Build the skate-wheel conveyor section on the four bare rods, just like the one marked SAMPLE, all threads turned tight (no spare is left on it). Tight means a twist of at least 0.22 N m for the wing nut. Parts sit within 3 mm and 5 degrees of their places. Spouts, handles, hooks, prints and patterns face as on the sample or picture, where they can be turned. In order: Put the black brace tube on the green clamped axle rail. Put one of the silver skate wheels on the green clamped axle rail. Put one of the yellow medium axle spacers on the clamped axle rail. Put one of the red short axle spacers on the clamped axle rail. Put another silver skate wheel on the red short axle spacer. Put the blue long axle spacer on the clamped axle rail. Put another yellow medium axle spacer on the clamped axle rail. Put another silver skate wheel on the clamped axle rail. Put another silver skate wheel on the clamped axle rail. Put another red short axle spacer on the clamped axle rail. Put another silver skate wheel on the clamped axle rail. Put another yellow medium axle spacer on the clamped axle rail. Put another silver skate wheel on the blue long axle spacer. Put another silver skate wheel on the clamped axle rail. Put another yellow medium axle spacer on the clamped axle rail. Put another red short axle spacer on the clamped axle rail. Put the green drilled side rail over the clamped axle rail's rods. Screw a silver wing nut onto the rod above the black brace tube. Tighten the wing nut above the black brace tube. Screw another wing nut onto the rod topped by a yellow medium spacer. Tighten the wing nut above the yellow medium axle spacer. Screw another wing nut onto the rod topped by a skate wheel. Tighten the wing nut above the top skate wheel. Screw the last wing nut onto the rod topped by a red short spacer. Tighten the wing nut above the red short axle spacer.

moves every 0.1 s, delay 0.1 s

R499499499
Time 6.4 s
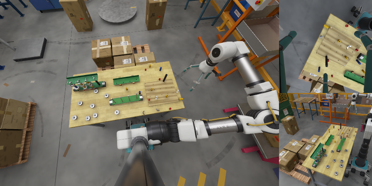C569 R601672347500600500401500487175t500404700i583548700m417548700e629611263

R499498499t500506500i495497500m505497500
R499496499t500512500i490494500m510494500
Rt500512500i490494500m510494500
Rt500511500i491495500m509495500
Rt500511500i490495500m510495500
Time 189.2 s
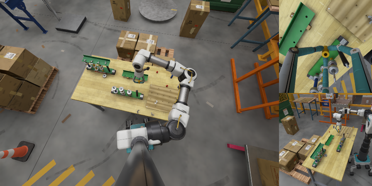C569 R494715363501600501490501400013t500488698i511507699m487508699e579656344

R449476455e458474512
R453479459e462474509
R463488467
R473497476
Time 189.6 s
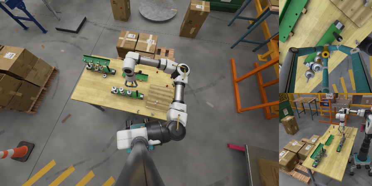C569 R479706349501600501490501400013t500488698i511507699m487508699e565649348

R484503485
R492503492499500501500
hold
hold
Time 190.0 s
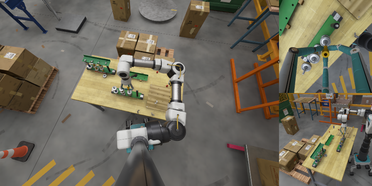C569 R472707344501600500490501400013t500488698i511507699m487508699e559648350

hold
Ri483493494
hold
R500499499
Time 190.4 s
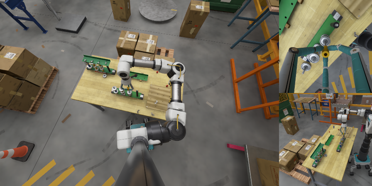C569 R472707344500600500490500400013t500488698i511507699m487508699e559649350

R501500500
hold
Rt499508498i486493495m516492494
R499499499501500500500t499506499i489495496m513493495
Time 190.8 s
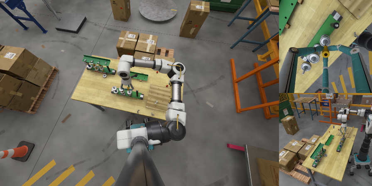C569 R472707344500600500490500400014t500488698i510507699m487508699e560649349

Rm514493494
Ri489495496
R499499498
R499501499
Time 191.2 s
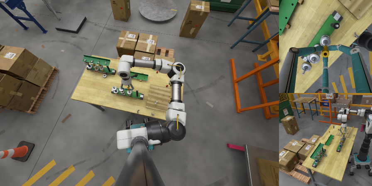C569 R472708344500600500490500400014t500487699i511507699m487507699e560649349

R500505499
R500508499
R500511499
R499514499
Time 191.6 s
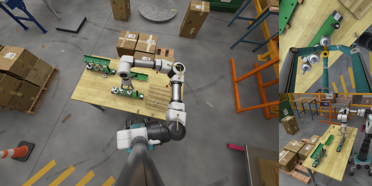C569 R473709344500600500490500400014t500487699i511507699m487507699e560649349

R499520499
R499526499
R499531499
R499531499
